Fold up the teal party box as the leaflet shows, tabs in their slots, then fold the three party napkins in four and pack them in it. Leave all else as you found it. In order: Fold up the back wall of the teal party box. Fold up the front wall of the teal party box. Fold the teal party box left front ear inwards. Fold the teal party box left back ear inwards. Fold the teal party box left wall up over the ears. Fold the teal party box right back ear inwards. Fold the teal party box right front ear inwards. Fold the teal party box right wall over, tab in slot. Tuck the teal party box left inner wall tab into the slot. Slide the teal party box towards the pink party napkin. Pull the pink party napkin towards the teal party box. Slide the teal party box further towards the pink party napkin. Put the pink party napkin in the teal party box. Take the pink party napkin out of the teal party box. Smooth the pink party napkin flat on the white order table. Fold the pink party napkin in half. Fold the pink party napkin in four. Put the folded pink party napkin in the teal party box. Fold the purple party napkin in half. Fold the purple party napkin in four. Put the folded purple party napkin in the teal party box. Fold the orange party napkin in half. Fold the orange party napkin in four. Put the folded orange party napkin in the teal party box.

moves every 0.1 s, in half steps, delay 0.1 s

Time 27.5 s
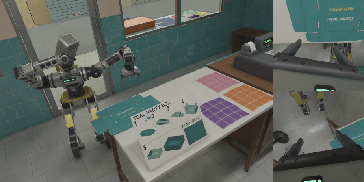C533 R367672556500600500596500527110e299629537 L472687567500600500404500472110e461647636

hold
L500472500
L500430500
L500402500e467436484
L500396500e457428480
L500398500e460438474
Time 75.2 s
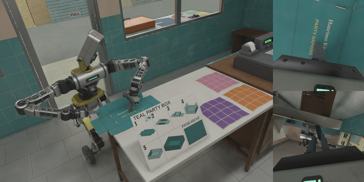C533 R408714529588526539453544577012e290680514 L464723533471594482448500585000e497667614

R500500500500500500497
hold
R501500498500500500497
hold
hold
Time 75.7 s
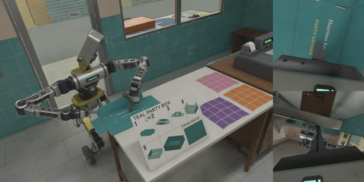C533 R408714529588526539453544577003e290680514 L464723534471594482448500585000e497667614

hold
R500502500502500501497
hold
hold
R502500497511500509505
R506498492523500516500
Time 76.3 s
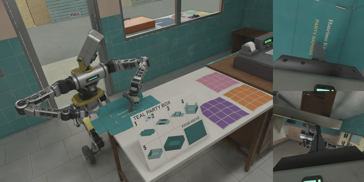C533 R408714529588527539453541578002e291680514 L464723534471594482448500585000e497667614

R507498491528500519500
R507498491528500519500
R509500489528500519500
R509500489528500519500
R507502491529500518500e519490485
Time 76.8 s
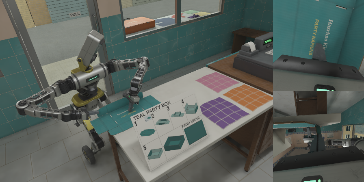C533 R410713526583529547448511585002e295679510 L464723534471594482448500585000e497667614

R507502491529500518500e521488486
R507504491528500519500e522490484
R507504488528500519500e523492487
R507504491528500519500
R507506491528500519500
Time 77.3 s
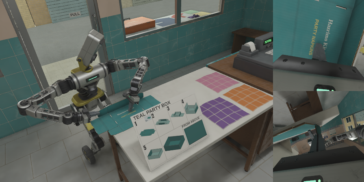C533 R411713524578529555449480584002e301676506 L464723534471594482448500585000e497667614

R507506491528500519500
R507508491528500519500
R507508491528500519500
R506508492530500520500
R506510492530500520500
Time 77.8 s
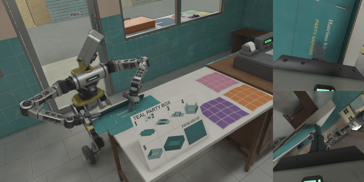C533 R413714521574526562455451574002e307676503 L464723534471594482448500585000e497667614

R506510492529500518500
R505510494529500518500
R505512494528500519500
R505512494528500519500
R505512494528500519500
